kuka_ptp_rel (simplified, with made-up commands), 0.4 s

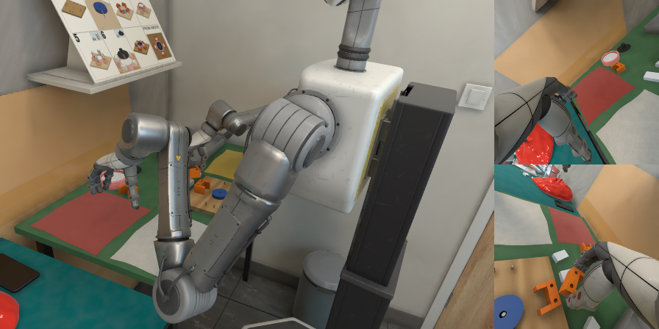R joints 42 53 -65 122 43 -53 27, 549 -110 86, 0 -1 -100, 61 79 0, 47, tips 13 18 134, 26 80 135, 7 81 135, -11 47 60. L joints 14 20 -11 143 13 -115 28, 487 263 196, 0 0 -100, -100 0 0, 104, tips 9 10 133, 25 -112 135, 6 -113 135, -11 -113 131. Torso joints 760. Base. Camera -118 771 696, 40 -79 -46, -86 -50 10

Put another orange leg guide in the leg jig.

R: PTP_REL {A1 -7.01, A2 -5.35, A3 0.96, A4 7.22, A5 -17.52, A6 -14.76, A7 18.94}
R: GRIP(32.0)
L: PTP_REL {A1 0.01, A2 0.00, A3 0.00, A4 -0.05, A5 0.01, A6 0.02, A7 -0.01}
